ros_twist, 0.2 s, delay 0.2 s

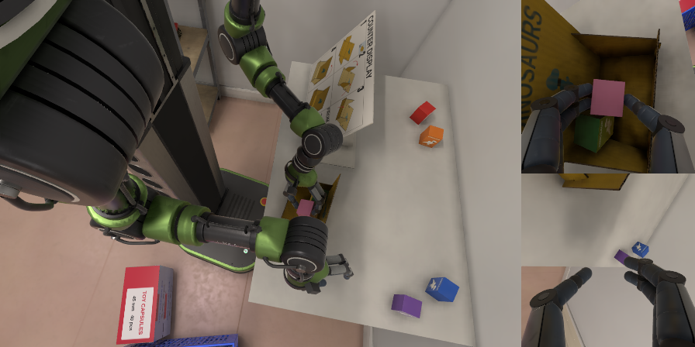R 415 -194 155, 64 17 -75, 53 61 59, 45, tips 0 -32 145, 12 30 147, -12 30 147. L 314 -20 63, 40 -44 -81, -89 1 -45, 42, tips 0 29 145, 12 -29 147, -12 -30 147. Base. Camera 255 -287 844, -12 37 -92, 94 35 2

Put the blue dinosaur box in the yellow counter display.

right_twist: {linear: {x: 0.264, y: 0.069, z: -0.037}, angular: {x: -0.74, y: 0.18, z: 1.41}}
right_gripper: {position: 0.045}
right_thumb: {thumb_x: 0.000, thumb_y: 0.000, thumb_z: 0.000}
right_index: {index_x: 0.000, index_y: 0.000, index_z: 0.000}
right_middle: {middle_x: 0.000, middle_y: 0.000, middle_z: 0.000}
left_twist: {linear: {x: -0.011, y: 0.005, z: 0.078}, angular: {x: 0.00, y: 0.00, z: 0.00}}
left_gripper: {position: 0.047}
left_thumb: {thumb_x: 0.000, thumb_y: 0.005, thumb_z: 0.000}
left_index: {index_x: 0.000, index_y: -0.005, index_z: 0.000}
left_middle: {middle_x: 0.000, middle_y: -0.005, middle_z: 0.000}
cmd_vel: {linear: {x: 0.000, y: 0.000}, angular: {z: 0.00}}
